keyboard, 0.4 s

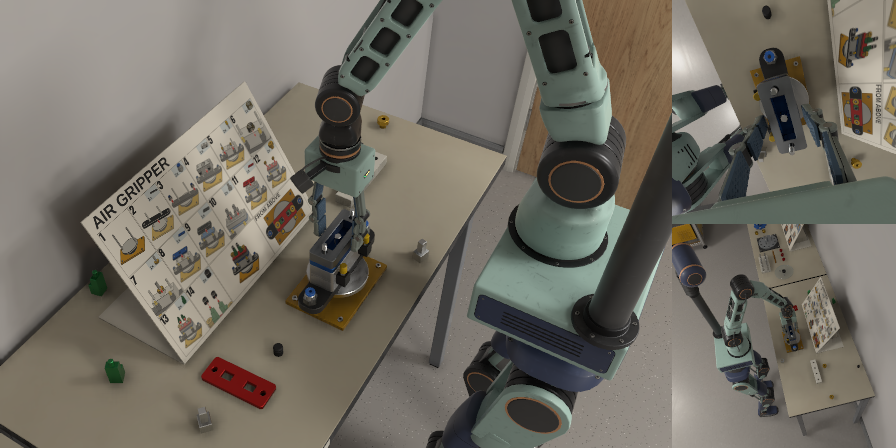R 17 908 861, 0 100 0, -87 0 50, 59. Base. Camera 1054, 1 72 69, 100 -1 0

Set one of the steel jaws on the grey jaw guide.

> a1 r21
